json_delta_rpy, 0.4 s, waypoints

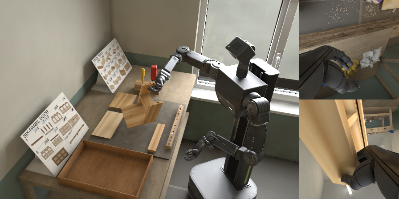R 559 -193 1141, 85 27 46, -5 90 -43, 9, tips 12 27 104, 20 48 106, 5 49 105, -9 36 47, -18 35 43. L 388 40 716, 100 -2 7, -7 -2 100, 34, tips 13 -16 104, 20 -63 105, 5 -62 105, -8 -34 56, -18 -33 50. Base. Camera 1128 1204 2134, -31 -75 -58, -93 37 2

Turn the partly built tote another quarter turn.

{"right": {"position": {"x": 9.7, "y": 16.2, "z": 0.5}, "rotation": {"roll": -0.6, "pitch": 0.3, "yaw": 17.8}, "grip": 0.00, "thumb": {"thumb_x": 8.8, "thumb_y": 46.0, "thumb_z": -33.0}, "index": {"index_x": -8.0, "index_y": -31.0, "index_z": -20.0}, "middle": {"middle_x": -2.1, "middle_y": -24.1, "middle_z": -16.9}, "ring": {"ring_x": -0.3, "ring_y": -0.6, "ring_z": -0.2}, "little": {"little_x": 0.3, "little_y": 0.0, "little_z": -0.1}}, "left": {"position": {"x": -0.3, "y": 0.3, "z": 0.2}, "thumb": {"thumb_x": 0.0, "thumb_y": 0.3, "thumb_z": 0.2}, "index": {"index_x": -0.1, "index_y": -0.7, "index_z": 0.0}, "middle": {"middle_x": 0.0, "middle_y": -0.1, "middle_z": 0.0}, "little": {"little_x": 0.4, "little_y": -0.5, "little_z": -0.3}}, "base": {"forward": 0.1, "left": 0.2, "turn_left": 0.0}}
